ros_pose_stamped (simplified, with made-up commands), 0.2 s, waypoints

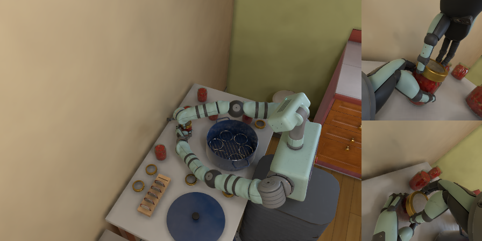R 660 -118 929, 0 -1 -100, 18 -98 1, 57, tips 8 4 104, 19 73 105, 4 75 105. L 655 -121 881, -17 -92 -34, -98 18 0, 59, tips 11 -4 104, 18 -74 106, 3 -76 105. Base. Camera 105 937 2345, 32 -57 -76, -90 -44 -4
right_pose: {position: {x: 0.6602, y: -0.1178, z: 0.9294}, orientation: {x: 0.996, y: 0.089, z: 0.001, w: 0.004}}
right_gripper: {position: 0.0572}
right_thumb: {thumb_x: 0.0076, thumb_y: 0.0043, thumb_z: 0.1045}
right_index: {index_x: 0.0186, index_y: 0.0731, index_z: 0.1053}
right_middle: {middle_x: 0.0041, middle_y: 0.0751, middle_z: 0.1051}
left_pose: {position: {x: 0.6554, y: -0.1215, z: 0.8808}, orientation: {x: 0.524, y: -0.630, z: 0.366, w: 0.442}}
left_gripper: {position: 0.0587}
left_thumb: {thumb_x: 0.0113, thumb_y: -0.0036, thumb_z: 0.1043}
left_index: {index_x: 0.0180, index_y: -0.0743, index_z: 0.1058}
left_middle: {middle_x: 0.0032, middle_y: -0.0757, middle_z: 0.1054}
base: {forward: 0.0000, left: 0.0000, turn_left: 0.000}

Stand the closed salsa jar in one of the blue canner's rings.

right_pose: {position: {x: 0.6581, y: -0.1189, z: 0.9299}, orientation: {x: 0.997, y: 0.079, z: 0.000, w: 0.000}}
right_gripper: {position: 0.0416}
right_thumb: {thumb_x: 0.0262, thumb_y: 0.0358, thumb_z: 0.0991}
right_index: {index_x: 0.0149, index_y: 0.0528, index_z: 0.1028}
right_middle: {middle_x: 0.0032, middle_y: 0.0606, middle_z: 0.1031}
left_pose: {position: {x: 0.6575, y: -0.1152, z: 0.8814}, orientation: {x: 0.529, y: -0.625, z: 0.372, w: 0.438}}
left_gripper: {position: 0.0594}
left_thumb: {thumb_x: 0.0113, thumb_y: -0.0023, thumb_z: 0.1042}
left_index: {index_x: 0.0179, index_y: -0.0753, index_z: 0.1062}
left_middle: {middle_x: 0.0035, middle_y: -0.0766, middle_z: 0.1055}
base: {forward: 0.0003, left: -0.0005, turn_left: 0.000}
